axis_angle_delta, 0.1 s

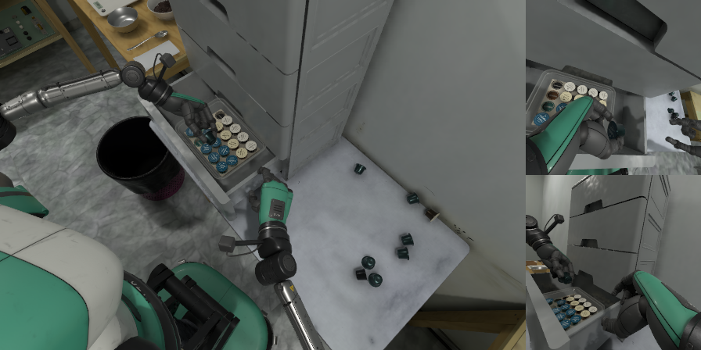R 444 -9 211, 32 67 -67, 83 15 54, 26, tips 15 19 124, 15 76 125, 6 43 74, -10 40 65, -21 39 59. L 477 173 215, -34 -81 -48, -83 3 55, 13, tips 15 -27 124, 15 -66 125, 7 -45 63, -10 -43 56, -22 -42 51. Base. Camera 235 -205 850, 33 28 -90, 60 -80 -3

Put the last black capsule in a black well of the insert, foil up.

right position: 0.0 -3.2 -1.9; rotation: -0.97 -0.25 0.05 9.9; gripper: 2.6; thumb: 0.0 0.0 0.0; middle: 0.0 0.0 0.0; ring: 0.0 0.0 0.0; little: 0.0 0.0 0.0
left position: 0.3 1.2 -1.3; rotation: 0.99 -0.04 0.12 8.2; gripper: 0.0; thumb: 0.1 -1.0 -0.2; index: 0.2 1.1 -0.3; middle: 0.0 0.0 0.0; ring: 0.0 0.0 0.0; little: 0.0 0.0 0.0
base: 0.0 0.0 0.0
